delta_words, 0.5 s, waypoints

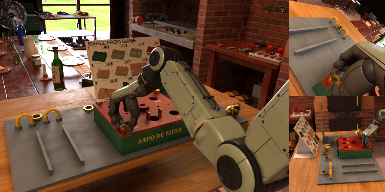R -49 410 716, 0 100 0, -81 0 59, 19, tips 20 37 148, 31 75 149, 8 74 149, -13 50 68. Base. Camera 522, 1 39 92, 100 -3 0

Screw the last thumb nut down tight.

R left 1 away 1 cw 38 close 14t501511497i499494498m500496498r500500499 B500500500
